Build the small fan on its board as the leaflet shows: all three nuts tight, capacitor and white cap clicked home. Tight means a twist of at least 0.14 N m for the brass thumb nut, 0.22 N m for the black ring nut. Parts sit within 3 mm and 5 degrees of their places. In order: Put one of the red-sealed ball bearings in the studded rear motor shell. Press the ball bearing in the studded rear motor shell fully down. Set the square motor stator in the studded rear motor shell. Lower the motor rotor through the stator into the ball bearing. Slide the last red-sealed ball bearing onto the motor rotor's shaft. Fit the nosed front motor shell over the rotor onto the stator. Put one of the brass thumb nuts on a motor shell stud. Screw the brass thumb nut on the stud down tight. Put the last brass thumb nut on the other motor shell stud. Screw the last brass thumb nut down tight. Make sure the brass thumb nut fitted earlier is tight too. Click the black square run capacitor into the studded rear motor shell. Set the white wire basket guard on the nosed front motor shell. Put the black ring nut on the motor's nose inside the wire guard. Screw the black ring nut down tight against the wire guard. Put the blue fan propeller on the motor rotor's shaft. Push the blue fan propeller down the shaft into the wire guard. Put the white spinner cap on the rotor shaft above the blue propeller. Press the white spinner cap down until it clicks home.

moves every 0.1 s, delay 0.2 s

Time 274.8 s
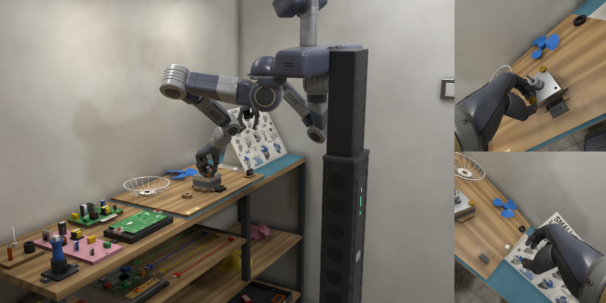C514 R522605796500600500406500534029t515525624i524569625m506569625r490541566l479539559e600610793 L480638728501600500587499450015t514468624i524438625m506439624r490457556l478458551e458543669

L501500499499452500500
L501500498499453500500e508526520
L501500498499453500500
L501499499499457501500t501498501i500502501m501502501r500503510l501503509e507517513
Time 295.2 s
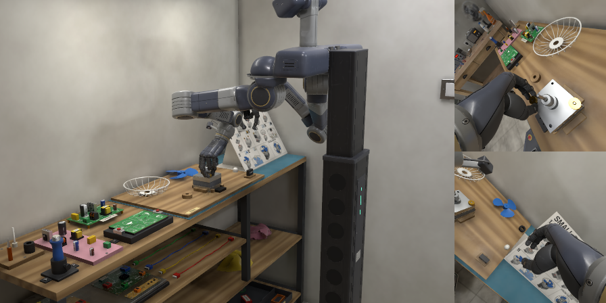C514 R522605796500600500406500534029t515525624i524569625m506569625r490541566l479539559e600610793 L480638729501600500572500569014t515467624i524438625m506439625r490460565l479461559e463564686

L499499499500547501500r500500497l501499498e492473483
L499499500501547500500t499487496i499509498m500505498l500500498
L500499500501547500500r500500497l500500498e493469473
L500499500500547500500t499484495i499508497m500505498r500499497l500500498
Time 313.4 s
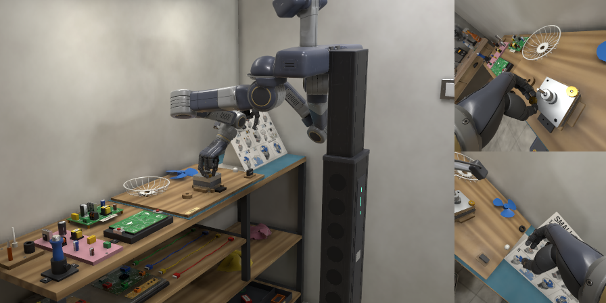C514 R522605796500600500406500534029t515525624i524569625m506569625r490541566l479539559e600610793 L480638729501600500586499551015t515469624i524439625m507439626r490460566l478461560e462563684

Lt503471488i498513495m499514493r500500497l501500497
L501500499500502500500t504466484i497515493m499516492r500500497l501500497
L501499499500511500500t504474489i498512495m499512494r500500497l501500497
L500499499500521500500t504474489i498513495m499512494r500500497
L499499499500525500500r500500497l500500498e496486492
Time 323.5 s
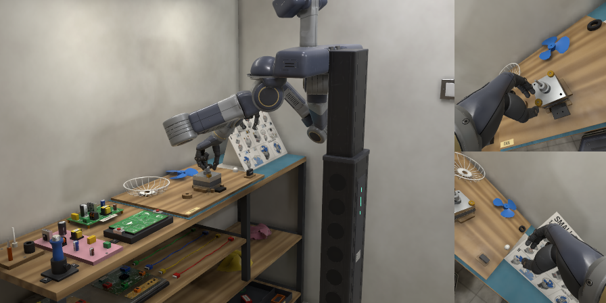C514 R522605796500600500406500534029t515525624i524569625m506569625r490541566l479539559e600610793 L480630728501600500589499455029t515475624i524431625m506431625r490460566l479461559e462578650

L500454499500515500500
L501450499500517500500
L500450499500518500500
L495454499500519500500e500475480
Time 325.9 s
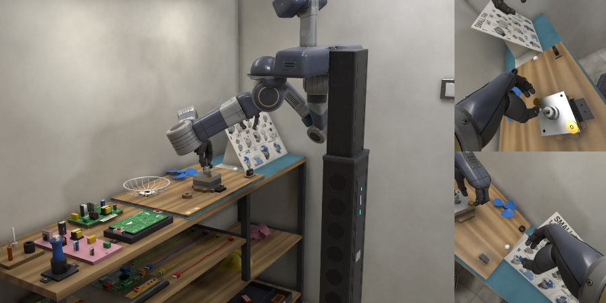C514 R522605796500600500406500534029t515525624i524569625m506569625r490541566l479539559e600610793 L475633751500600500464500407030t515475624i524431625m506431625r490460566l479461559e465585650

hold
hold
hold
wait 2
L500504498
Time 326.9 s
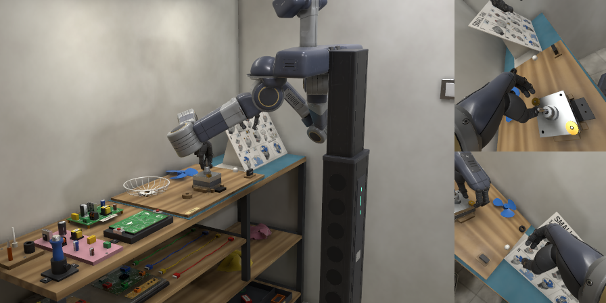C514 R522605796500600500406500534029t515525624i524569625m506569625r490541566l479539559e600610793 L475636751500600500464500407030t515475624i524431625m506431625r490460566l479461559e465586650

L501501499
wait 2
Lt500496500i500504500m500504500
Lt501490498i499505499m500505499r500500499
L501500499t500497500i500503500m500503500r500501500
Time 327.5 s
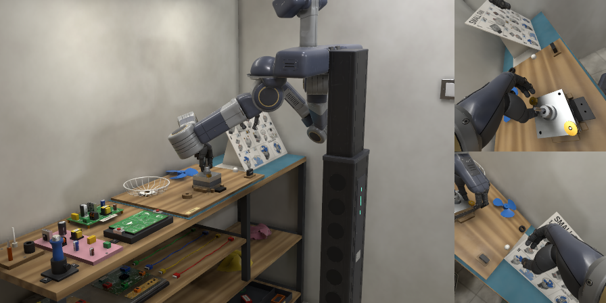C514 R522605796500600500406500534029t515525624i524569625m506569625r490541566l479539559e600610793 L475638751500600500464500407029t515475624i524431625m506431625r490460566l479461559e466588650

Lt501490498i499505499m500505499r500500499
Lt502479493i499511497m499510496r500500497l500499498
L500500500t499503501i500499501m500499501r500500501l500500501
L501500500t499506501i501496501r500500501l500500501
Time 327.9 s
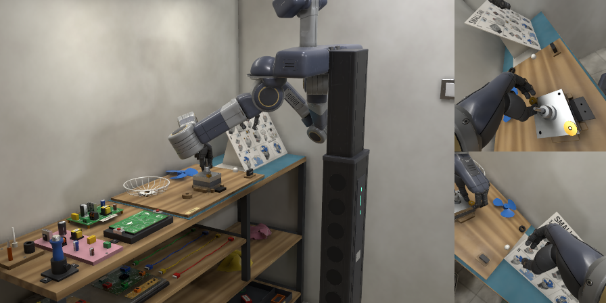C514 R522605796500600500406500534029t515525624i524569625m506569625r490541566l479539559e600610793 L475638751500600500464500407018t516469624i523436625m506436625r490460566l479461559e466588650

Lt500490497i499504499m500504499l501500500
L501500500t503472489i498514495m499514494r500500497l501500497
Lt505462480i497519492m499519490
Lt504464481i498517493m500516492r500500497l501500497
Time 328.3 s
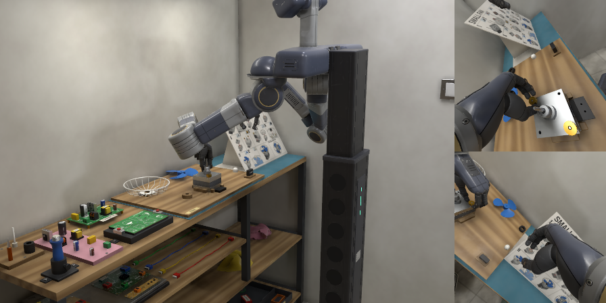C514 R522605796500600500406500534029t515525624i524569625m506569625r490541566l479539559e600610793 L475638751500600500464500407016t515468624i523437625m506437625r490460566l479461559e466588650

L501499500500506500500m500516492r500500497l501500497
L501499501500516500500t504465482
L502499501500523500500r500500497l500500498
L502499501501525500500r500499497l500499498e496493519
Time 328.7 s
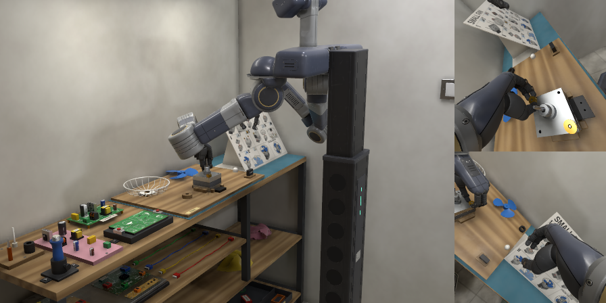C514 R522605796500600500406500534029t515525624i524569625m506569625r490541566l479539559e600610793 L475638750500600500461500408010t516465623i524440624m507440624r490460562l479461555e466588650

L502499501501526500500
L502498500500526500500
L503498500500526500500t497466482i496517493r500499498l500499499
L503498500500526500500
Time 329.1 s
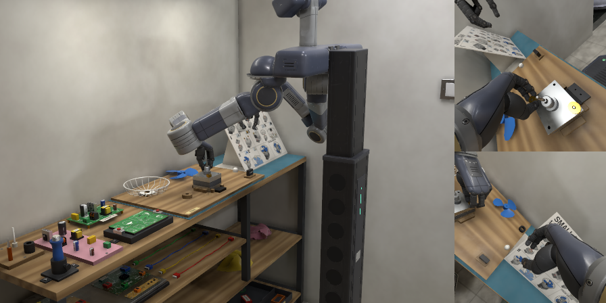C514 R522605796500600500406500534029t515525624i524569625m506569625r490541566l479539559e600610792 L475639751500600500431500428008t521464623i525440624m505443624r490459558l479460553e465585658

L503498499500527500500t493468482i496519492m500512493l500499499
L503498499500527500500t492468483r499499499l500499499e500489529
L503498499500520500500
L504498500500510500500t491471484m502512493r499498499
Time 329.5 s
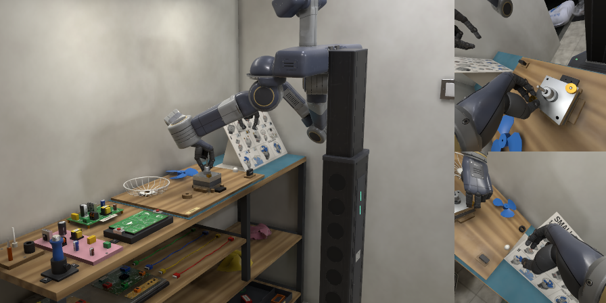C514 R522605796500600500406500534029t515525624i524569625m506569625r490541566l479539559e600610792 L474639751500600500407500464005t524462622i525439624m504444623r490459557l478459551e464582672

Lt490471484
hold
L504497498t489471485i496519492m501510494
Lt494485494i497510497m501505497
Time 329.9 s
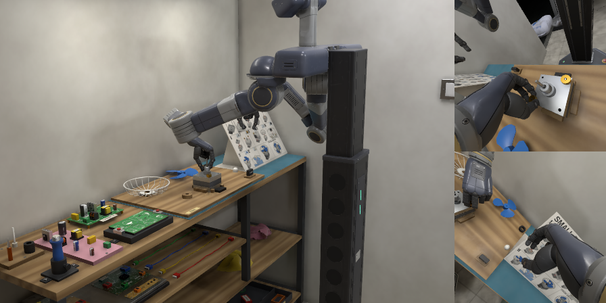C514 R522605796500600500406500534029t515525624i524569625m506569625r490541566l479539559e600610792 L474639751500600500403500477005t523462622i525439625m504445623r490457556l478458551e464581674

Lt501500500i499500500m500501500
Lt500501500i499498500m500499500
Lt500502500i500497500m500497500
Lt499501499i500497500m500496500
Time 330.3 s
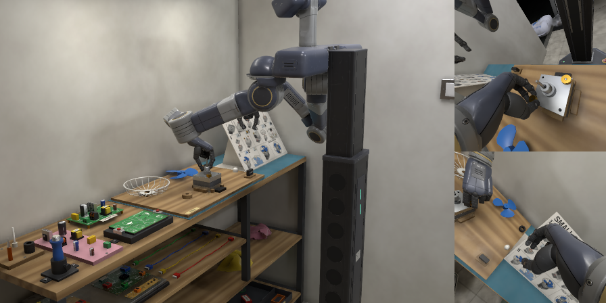C514 R522605796500600500406500534029t515525624i524569625m506569625r490541566l479539559e600610792 L475638751500600500403500477009t524465623i525438625m504444624r489457556l478458551e464581674

Li500499500
Li500501500
hold
L500499499500499500500
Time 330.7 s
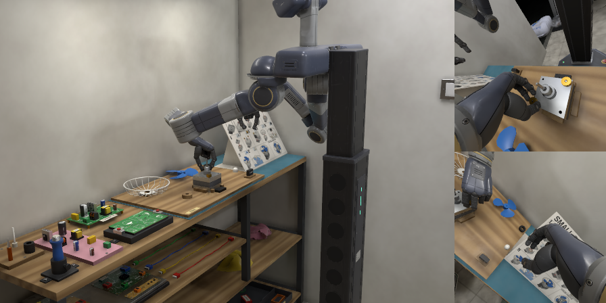C514 R522605796500600500406500534029t515525624i524569625m506569625r490541566l479539559e600610792 L475638751500600500403500477015t524467623i525435625m504440624r489457556l478458551e464581674

L501499499500497500500t499498500
L501499499500487500500t499498500
L500499499500472500500t499498499e498508472
L500500498500463500500
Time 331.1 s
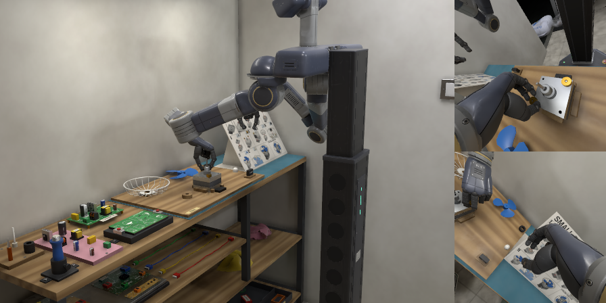C514 R522605796500600500406500534029t515525624i524569625m506569625r490541566l479539559e600610792 L475638751500600500403500475014t524467622i525437625m504440624r489457556l478458551e464581674

L501500498500460500500
L501499499501459500500t500498499e504508465
L501499500501459500500m500501499
L502499500500469499500t501497499
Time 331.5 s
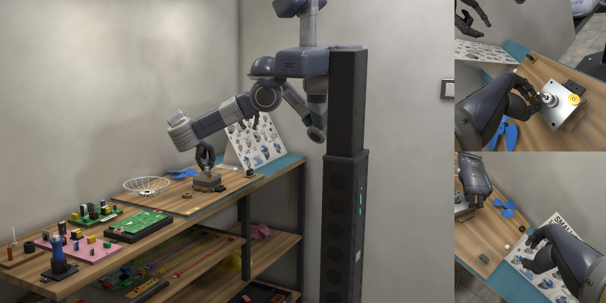C514 R522605796500600500406500534029t515525624i524569625m506569625r490541566l479539559e600610793 L475638751500600500428500431013t523466622i525437625m504440624r489457556l478458551e464585659

L502500500500485499500
Lt501496498
hold
Lt492505502i499503500m502500502r501503510l501503509
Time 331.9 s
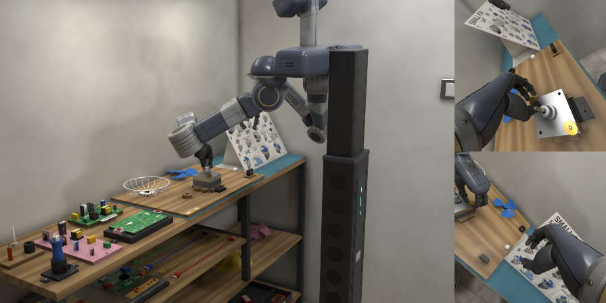C514 R522605796500600500406500534029t515525624i524569625m506569625r490541566l479539559e600610792 L475638751500600500465500406013t523466622i525437625m504440623r489457556l478458551e466587650

Lt491508503
Li499504501m502496502
Lt497501501i499500500m500499500
Lt501484496i498506498m500507497r500500499l500499499
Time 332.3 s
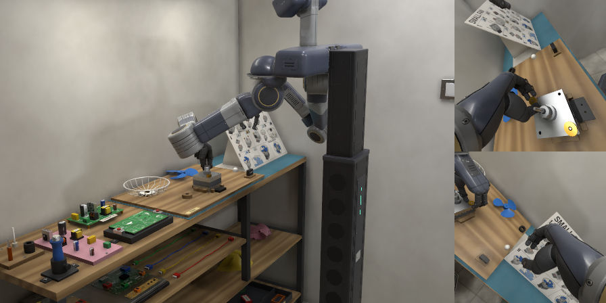C514 R522605796500600500406500534029t515525624i524569625m506569625r490541566l479539559e600610792 L475638751501600500464500407016t518470623i524439625m506440625r490460564l479461558e466587650

Lt503469488i497513494m499516493r500500497l500500497
Lt500499500i500501500m500499500r500500501l500500501
Lt502485496i499507498m500505498r499500500l500500499
Lt504471488i498515494m499513494r499499498l500499498
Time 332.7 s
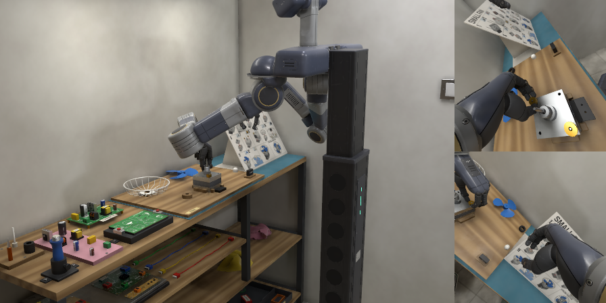C514 R522605796500600500406500534029t515525624i524569625m506569625r490541566l479539559e600610792 L475638751501600500464500407013t515468623i523441625m506440624r490460565l479461559e466587650

Lt505463482i497519492m499517491r500500497l501500497
L501499499500502501500r500500497l501499498
L501499499500511501500t505463481i496520491m499518491r500500497l501499498
L501499499500520500500l500499498
L501500499500525500500t503464482m497518491r500499497l500500498e495494518
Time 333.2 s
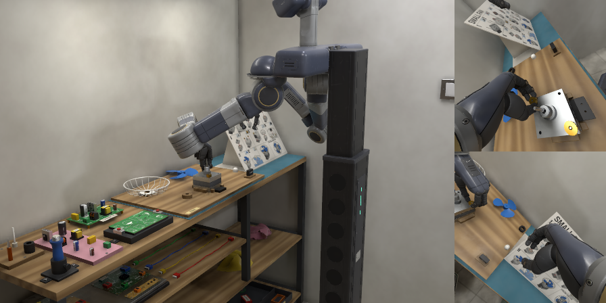C514 R522605796500600500406500534029t515525624i524569625m506569625r490541566l479539559e600610792 L475638751500600500463500407010t515466623i524442625m506441624r490460562l479460556e466587650

L502500498500526500500t501465483i500520492m496516492l500500498
L501499498500526500500t499467484i501519492m498514493r500499497l500499498
L500499499500525500500t499468485m501512493l500499498
L501500500499525500500t497472488i496515494m501511494r500499498
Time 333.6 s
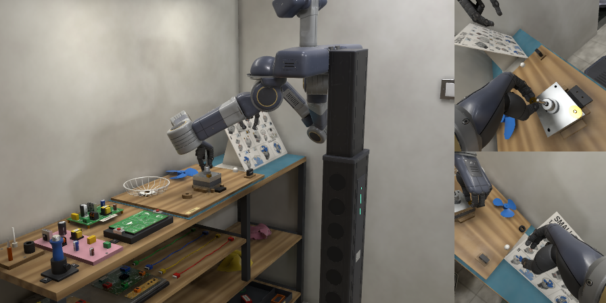C514 R522605796500600500406500534029t515525624i524569625m506569625r490541566l479539559e600610793 L475638751500600501434500425010t519467624i521441625m505444624r490459559l479460553e464585657

L502499499499526500500t494475489i496515494m500510494e498489528
L502499498500526500500t490477491i496515494m500508496r500499499
L502499498500524500500t489479492m501506497
L502499498499515500500t488480492i496515494
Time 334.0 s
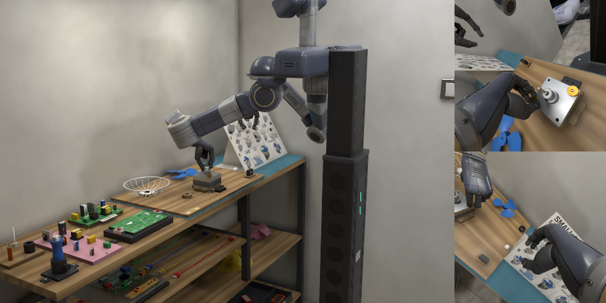C514 R522605796500600500406500534029t515525624i524569625m506569625r490541566l479539559e600610793 L475638751500600501410500456007t523464623i524440625m504445624r490458556l478459551e464582667

Lt487481492i497514495m501505497
Lt490481492i498513495m501503498
Lt493481492
Lt501488496i498510497m500501499
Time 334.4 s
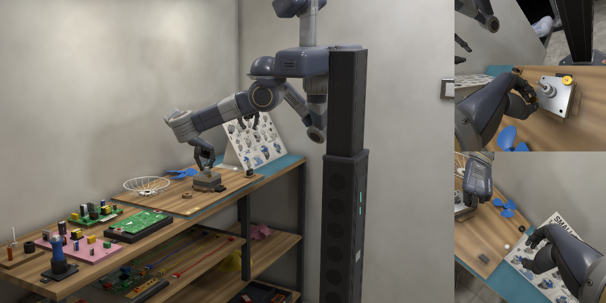C514 R522605796500600500406500534029t515525624i524569625m506569625r490541566l479539559e600610793 L475638751501600500403501477009t513466624i524440626m505446624r490457556l478459551e464580675

L501499496500500501500t507500501i499502499m500499500
Lt507506503i499498501m500498501
R500499498 L500500496t507506502i500496500m500497501
Lt506506501i500496500m500496500
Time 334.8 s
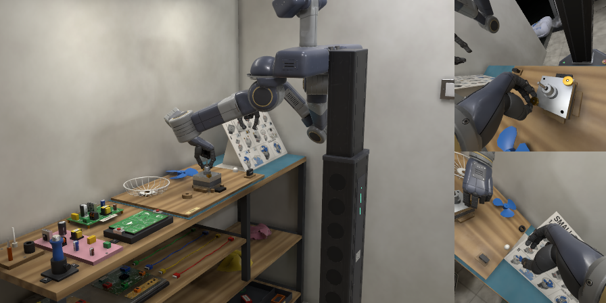C514 R522605796500600500406500534029t515525624i524569625m506569625r490541566l479539559e600610793 L475638751500600501403500477004t505462622i524441625m505446623r490457556l478459551e464580675

Lt504504500i500495500m499496500
L500500498t502503500m499497500
Lm500498500
Lt501500500
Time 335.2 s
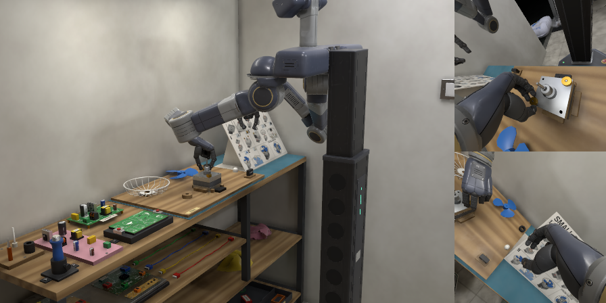C514 R522605796500600500406500534029t515525624i524569625m506569625r490541566l479539559e600610793 L475638751500600500403500477017t512470624i524436625m505442623r490457556l478459551e464580674

L500499499500498500500m501497501r500502503l500501503
L500499499500494500500t502500501m501496502r500502506
L501499499500480500500t502500501i500501500r500502506l501502504e498504480
L500499499500466500500r500500503l501501504
